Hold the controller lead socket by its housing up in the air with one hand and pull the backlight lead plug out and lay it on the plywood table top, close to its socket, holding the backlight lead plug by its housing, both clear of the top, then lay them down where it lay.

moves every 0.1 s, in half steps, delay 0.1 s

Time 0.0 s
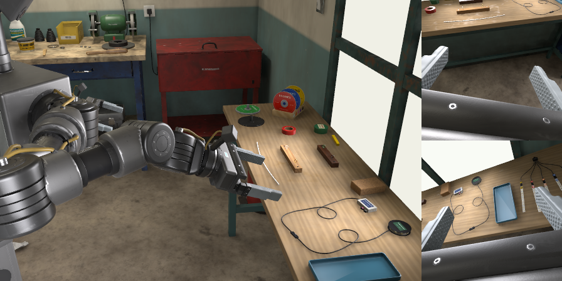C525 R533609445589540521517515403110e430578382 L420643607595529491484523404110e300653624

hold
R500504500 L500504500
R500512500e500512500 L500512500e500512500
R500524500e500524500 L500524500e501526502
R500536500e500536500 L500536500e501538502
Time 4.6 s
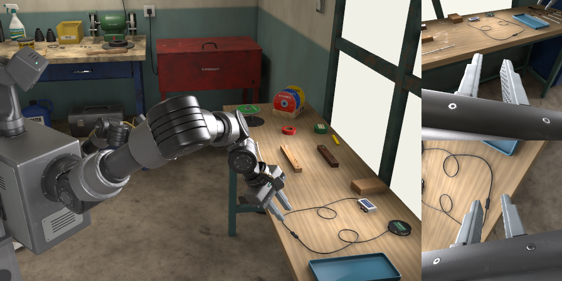C525 R552661486552585504438542433026e488575435 L479654561593516467464523410026e377686613

R522536546517522524500 L572490443499506496500e552492444
R521544545519522523500 L562500452499506496500e541500449
R515548534517520520500 L546518465497504497500
R509546521513516515500 L531528477
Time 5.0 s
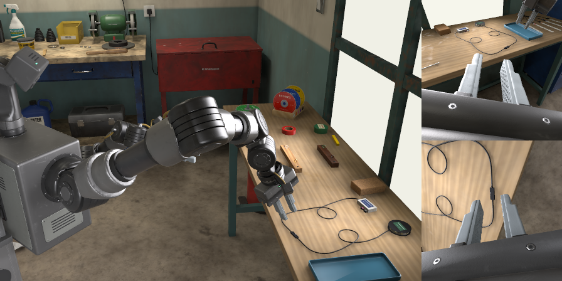C525 R556669495538592508422536450026e497580444 L494651549591514462460524412026e389683602

R502526509 L514522491
R500508503
hold
R498500501500500500500
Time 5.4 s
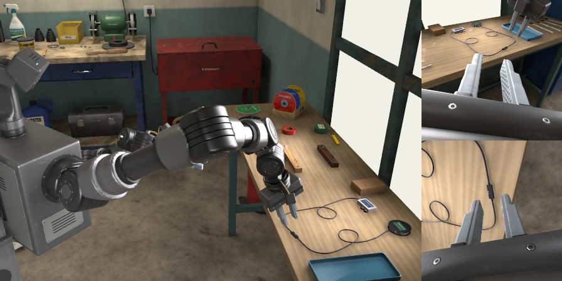C525 R558675498532594510416533457026e501584446 L498655546591513461459523412026e390685598

R500500500
R500500500
R504506502499500506500
R511522507499502514500
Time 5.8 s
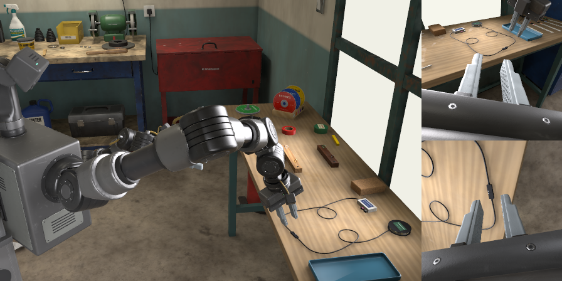C525 R558675498531594510416533458026e501584446 L498655546591513461459523412026e390685598

R518536509496504524500
R522542508496504529500
R519542508497504531500
R516542507497504531500
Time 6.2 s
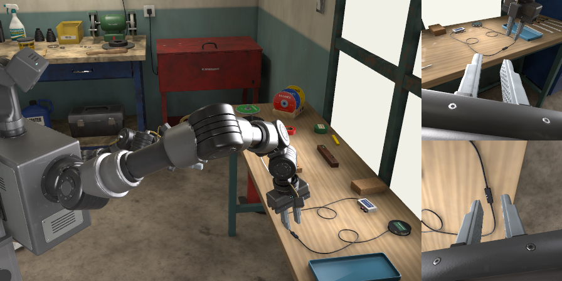C525 R561681500517598508411519459026e505587455 L498655546591513461459523412026e390685598

R514542507498504525500
R511540507498502517500
R507534502499500508500
R503526500500500503500
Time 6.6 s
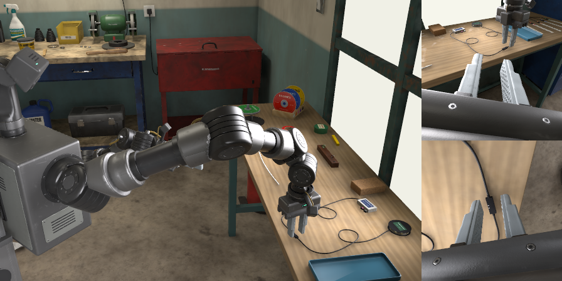C525 R564690501499600505408501461026e511594468 L498655546591513461459523412026e390685598

R501516502
hold
hold
R500508500
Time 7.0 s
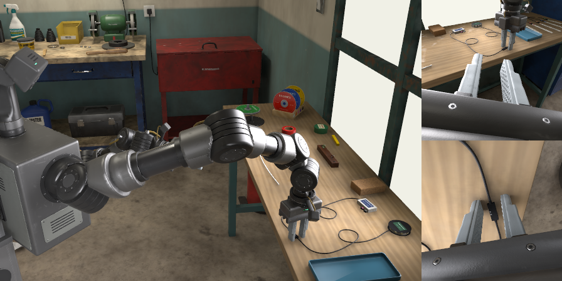C525 R564693501498600505408500461026e512597470 L498655546591513461459523412026e390685598

hold
R500506500500500500474
hold
hold
hold
